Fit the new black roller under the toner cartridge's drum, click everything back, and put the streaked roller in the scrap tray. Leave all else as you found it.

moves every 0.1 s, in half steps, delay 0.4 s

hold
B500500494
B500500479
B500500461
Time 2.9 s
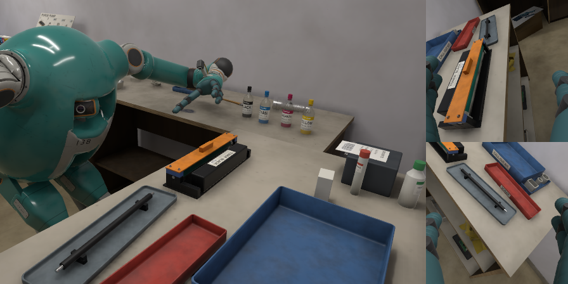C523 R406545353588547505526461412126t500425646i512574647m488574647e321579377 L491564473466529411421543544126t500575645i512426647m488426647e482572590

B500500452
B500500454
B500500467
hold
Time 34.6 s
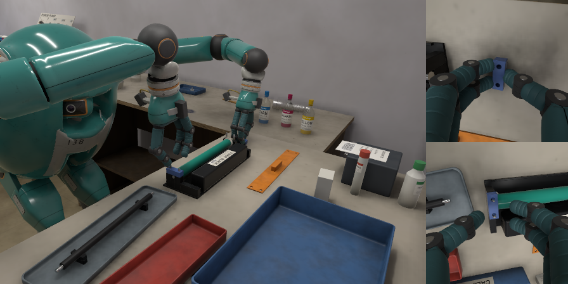C523 R484575405510598516552481583028t500477645i512522646m488522647e415536359 L527591475489598486552518583007t500515643i512490647m488490647e509533555

Rt500516494i500488496m500487496 Lt500499500i500501500m500501500
Rt500504499i500497500m500496499 Lt500501500i500499500m500499500
Rt500515494i500488497m500487496 Lt500502500i500497500m500497500
Rt500494503i500503502m500504502 Lt500503499i500497499m500497499
Lt500508500i500489499m500489499
Lt500509501i500489499m500489499
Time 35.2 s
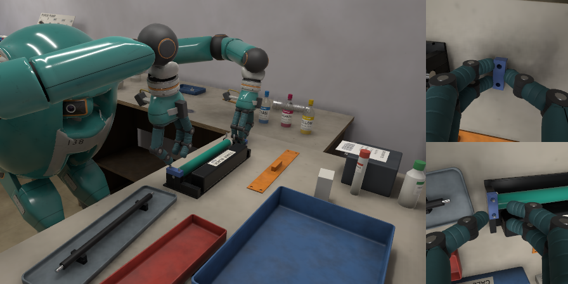C523 R484575405510598516552481584012t500486642i512516644m488515645e415536359 L527591475489598486552518583011t500517644i512489648m488489648e509533554

Lt500505502i500492500m500492500
Lt500503502i500497500
Lt500503501
Lt500504501
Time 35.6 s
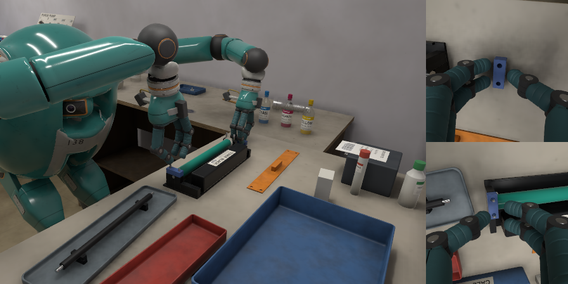C523 R484575405510598516552481584017t500482645i512517646m488517646e415536359 L527591475489598486552518583022t500522644i512483647m488483647e509533554

L500502502
L500494502t500504501
L500484502t500505501
L500466498t500501501
L498450496500502498500t500496500
L491442489499508494500
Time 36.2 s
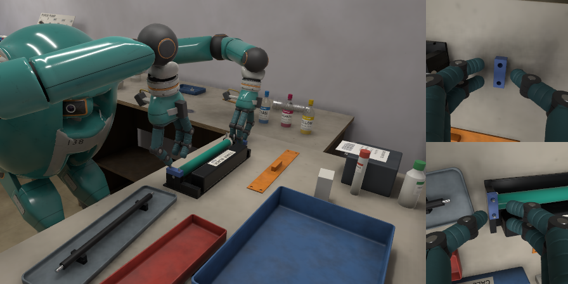C523 R484575405510598516552481584020t500481645i512518646m488518646e415536359 L527590475489598486553518583030t500525645i512478647m488477647e509533554

L482440478499516490500
L468446463500528482500e503472474
L457456450499542474500e506476463
L450470443499554466500e508484457
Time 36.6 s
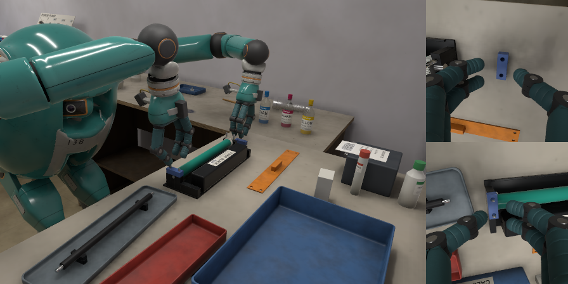C523 R484575405510598516552481584021t500481645i512518646m488518646e415536359 L526582475490599486554517583032t500526646i512478647m488477647e509530554

Re500494500 L445484437498562460500
L441492434500568456500
L441494434502568456500
L441500432506568457500
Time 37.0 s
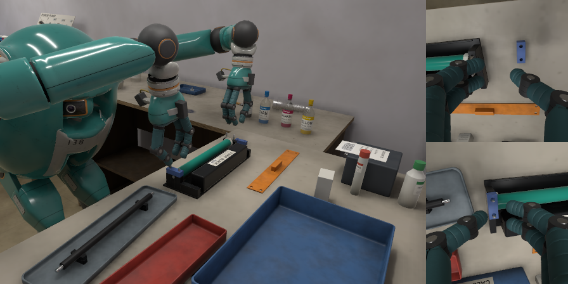C523 R484575405510598516552481584021t500481645i512518646m488518646e415536359 L520572468500599486571509570030t500524646i512478647m488477647e510526549

L441504434512566457500e502486417
L441508434514562456500
L443512435516560458500
L448520439514554464500
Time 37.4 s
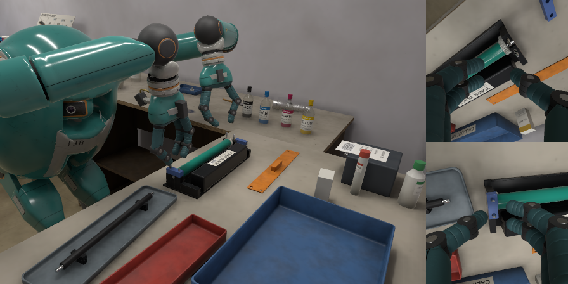C523 R484575405510598516552481584021t500481645i512518646m488518646e415535359 L509570454524595481594482528030t500524646i512478647m488477647e512524537

L454526446511542471500
L464528459508528479500
L475522472505518487500
L486514485501510494500
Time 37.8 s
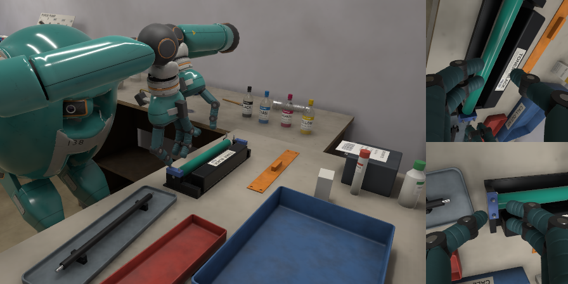C523 R484575405510598516552481584021t500481645i512518646m488518646e415535359 L496571439543587474585452480030t500524646i512478647m488477647e512522518

L495508494
hold
L500500500
hold
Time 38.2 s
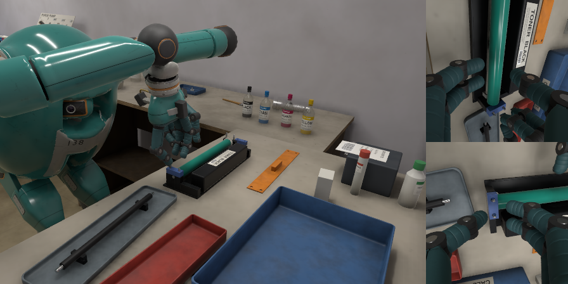C523 R484575405510598516552481584021t500481645i512518646m488518646e415535359 L489576430550581468569441458030t500524646i512478647m488477647e509524504

R500504500 L502502500
R500510500 L506506497
R500516502500500502500 L510512495502498500500
R502522502 L511516493502498498500
R502524500 L513520493
